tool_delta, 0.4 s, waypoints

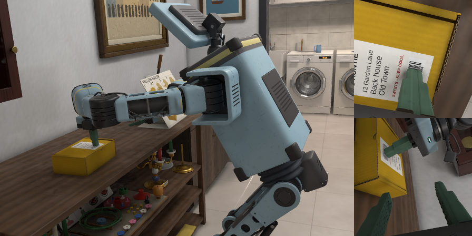R -231 385 1575, -89 15 -44, -19 -98 6, 60. L -362 458 1451, 5 99 12, 94 0 -34, 0. Base. Camera 1344, -1 25 97, 100 5 0

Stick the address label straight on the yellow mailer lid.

R498499501 L500500501499500500500 B500500500
